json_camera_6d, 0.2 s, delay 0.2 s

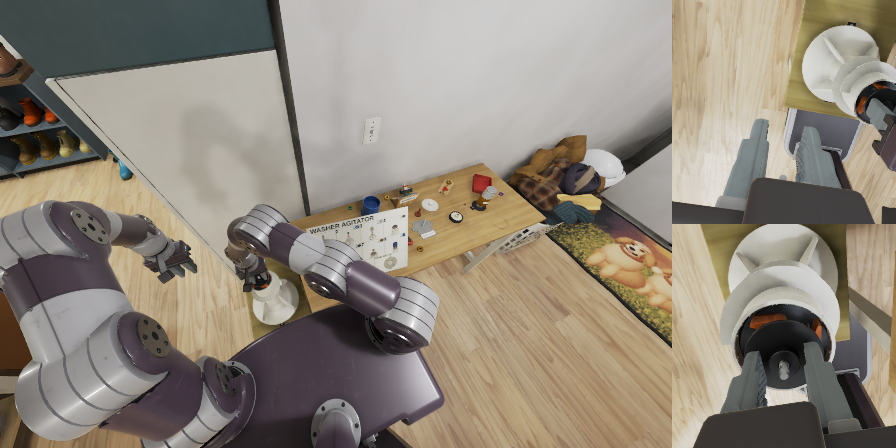R -297 207 866, -1 57 82, 93 -30 22, 32. L -464 144 700, 0 57 82, 93 -30 21, 26. Base. Camera 955, 0 -57 -82
{"right": {"position": [-0.297, 0.207, 0.866], "rotation": [-0.372, -0.761, 0.531, 0.928, -0.301, 0.218], "gripper": 0.032}, "left": {"position": [-0.464, 0.144, 0.700], "rotation": [-0.371, -0.764, 0.528, 0.929, -0.303, 0.213], "gripper": 0.026}, "base": [0.000, 0.000, 0.000]}

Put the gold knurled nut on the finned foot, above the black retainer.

{"right": {"position": [-0.284, 0.192, 0.844], "rotation": [-0.372, -0.766, 0.525, 0.928, -0.304, 0.215], "gripper": 0.032}, "left": {"position": [-0.464, 0.144, 0.700], "rotation": [-0.371, -0.764, 0.529, 0.929, -0.303, 0.213], "gripper": 0.026}, "base": [0.000, 0.000, 0.000]}
